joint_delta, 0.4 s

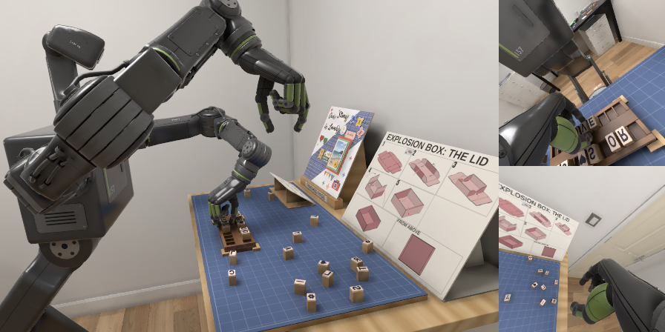R joints 120 46 -79 96 -100 106 -116, 491 -245 365, 0 0 -100, 94 -33 0, 21, tips 15 22 124, 16 72 125, 6 44 74, -10 40 66, -22 39 60. L joints 95 22 -104 92 130 -88 -108, 360 59 54, 0 0 -100, 99 14 0, 11, tips 15 -27 125, 15 -63 126, 7 -44 73, -10 -41 64, -21 -40 58. Torso joints 373. Base. Camera 386 -859 456, 6 96 -26, 99 -8 -7

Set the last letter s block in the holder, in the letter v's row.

R405553445536441348458499t500500500i500500500m500500500r500500500l500500500 L530504500506527492508513t500507500i500489500m500500499r500500501l500500501
